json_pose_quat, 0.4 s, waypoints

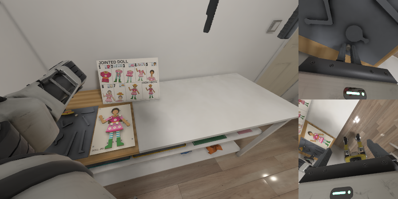R 403 4 1285, 0 0 -100, 0 -100 0, 110. L 108 639 800, 0 0 -100, -56 -83 0, 15. Base. Head 29 41. Camera 114 41 1312, 66 37 -65, 49 -87 0
{"right": {"position": [0.403, 0.004, 1.285], "rotation": [0.000, 1.000, 0.000, 0.000], "gripper": 0.110}, "left": {"position": [0.108, 0.639, 0.800], "rotation": [0.001, -0.957, 0.291, 0.002], "gripper": 0.015}, "base": [0.000, 0.000, 0.000], "head": [0.509, 0.713]}

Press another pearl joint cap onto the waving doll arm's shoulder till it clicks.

{"left": {"position": [0.126, 0.627, 0.843], "gripper": 0.008}}
